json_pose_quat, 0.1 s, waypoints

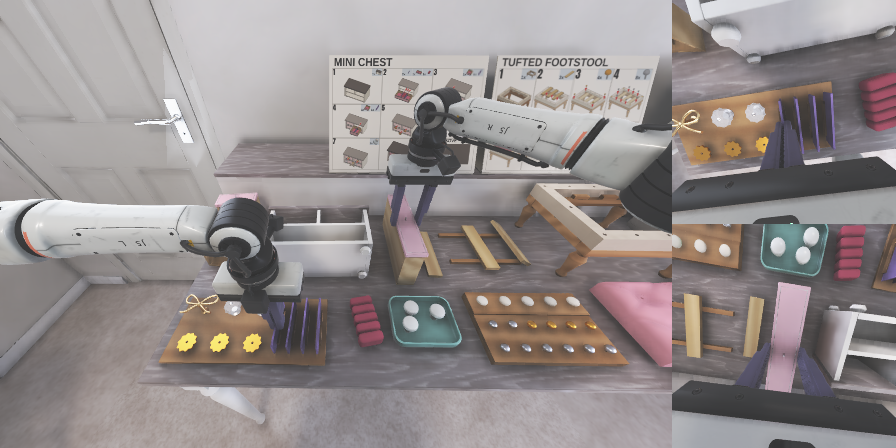R 581 -175 119, 1 1 -100, 0 100 1, 49. L 359 120 40, 0 0 -100, -2 -100 0, 3. Base. Head 0 42. Camera 154 0 491, 74 0 -67, 0 -100 0
{"right": {"position": [0.581, -0.175, 0.119], "rotation": [0.003, -0.002, 1.000, 0.003], "gripper": 0.049}, "left": {"position": [0.359, 0.120, 0.040], "rotation": [0.001, -1.000, 0.008, -0.002], "gripper": 0.003}, "base": [0.000, 0.000, 0.000], "head": [0.002, 0.734]}

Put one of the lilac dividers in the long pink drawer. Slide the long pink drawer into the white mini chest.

{"right": {"position": [0.581, -0.175, 0.120], "rotation": [0.004, -0.001, 1.000, 0.001], "gripper": 0.040}, "left": {"position": [0.359, 0.120, 0.041], "rotation": [0.000, -1.000, 0.004, 0.001], "gripper": 0.000}, "head": [-0.003, 0.729]}
